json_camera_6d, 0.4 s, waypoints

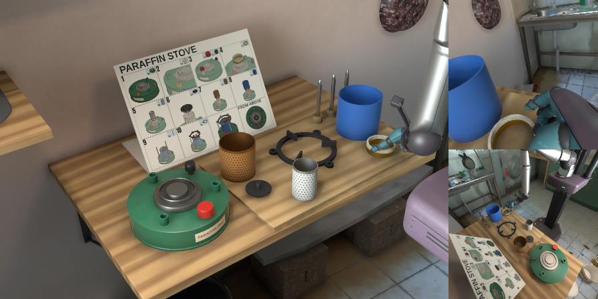R 438 -22 1475, -44 28 85, 76 -38 52, 64, tips 15 -7 124, 15 100 125, 6 44 74, -10 41 66, -22 39 60. Base. Camera 868, -4 -83 -56
{"arm": {"position": [0.438, -0.022, 1.475], "rotation": [-0.475, -0.879, 0.047, 0.763, -0.385, 0.520], "gripper": 0.064, "thumb": [0.015, -0.007, 0.124], "index": [0.015, 0.100, 0.125], "middle": [0.006, 0.044, 0.074], "ring": [-0.010, 0.041, 0.066], "little": [-0.022, 0.039, 0.060]}, "base": [0.000, 0.000, 0.000]}

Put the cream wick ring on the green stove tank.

{"arm": {"position": [0.430, -0.014, 1.493], "rotation": [-0.475, -0.879, 0.048, 0.763, -0.384, 0.520], "gripper": 0.052, "thumb": [0.015, 0.002, 0.125], "index": [0.015, 0.093, 0.126], "middle": [0.006, 0.044, 0.074], "ring": [-0.010, 0.040, 0.066], "little": [-0.022, 0.039, 0.060]}, "base": [0.000, 0.000, 0.000]}
